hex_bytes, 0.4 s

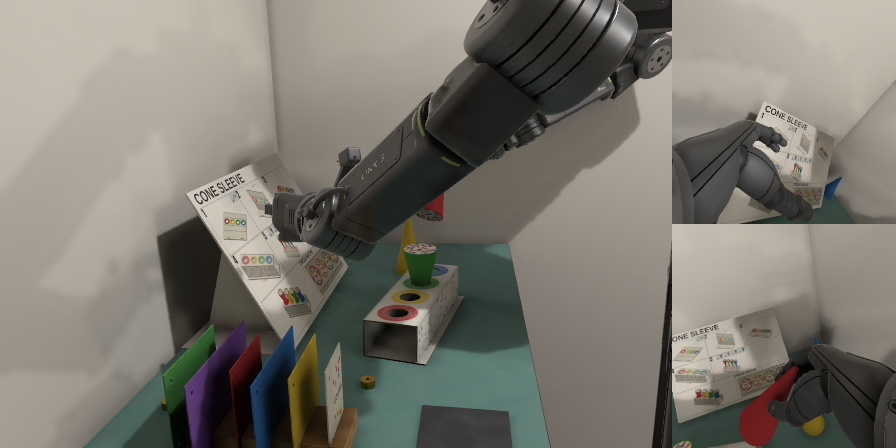R 197 225 1163, -58 58 -57, -71 -1 71, 20, tips 13 23 104, 20 56 105, 5 56 105, -8 34 48, -18 34 44. L -44 189 817, 28 21 94, 96 3 -29, 72, tips 12 3 105, 20 -81 106, 5 -82 105, -8 -34 56, -18 -33 50. Base. Camera 440, -1 26 97, 100 5 0

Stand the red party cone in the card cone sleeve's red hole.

9898599DC904B8B81AEDD8008008008008008008008008008008008007FC80C7F3838870A948019FC7B21C6800800800800800800800800800800800800800800800800800800
